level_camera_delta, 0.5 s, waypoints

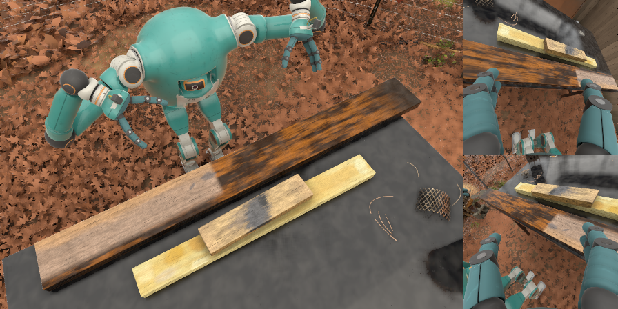R -256 742 554, 81 55 -20, -39 24 -89, 126, tips 0 -75 146, 12 74 147, -12 74 147. L 222 753 800, 2 57 -82, -85 -42 -31, 126, tips 0 75 145, 12 -74 147, -12 -74 147. Camera 1008, -2 86 51, 100 2 0

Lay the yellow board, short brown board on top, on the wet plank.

R494502477501501500500 L513503485501502500500
